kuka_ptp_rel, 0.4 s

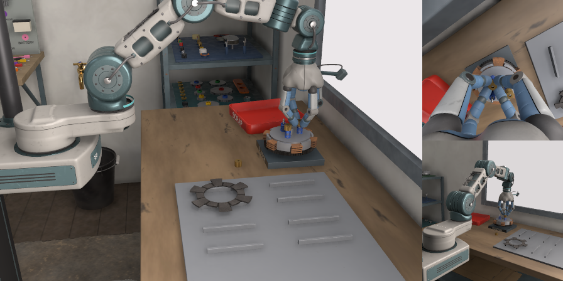R joints -7 5 44 65 -1 71 166, 714 45 107, 0 1 -100, -96 -29 0, 13, tips 0 -16 157, 16 0 157, 0 17 157, -16 0 157. Torso joints 533. Base. Camera 355 -1121 582, 9 91 -41, 99 -11 -2

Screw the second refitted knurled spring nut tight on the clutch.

PTP_REL {A1 0.41, A2 -0.54, A3 0.03, A4 -0.04, A5 -0.05, A6 0.04, A7 -2.96}
GRIP(11.4)
SET_thumb({thumb_x 0.0, thumb_y -12.0, thumb_z 5.3})
SET_index({index_x 19.0, index_y 0.0, index_z 9.1})
SET_middle({middle_x 0.0, middle_y 17.9, middle_z 9.1})
SET_ring({ring_x -18.9, ring_y 0.0, ring_z 9.1})
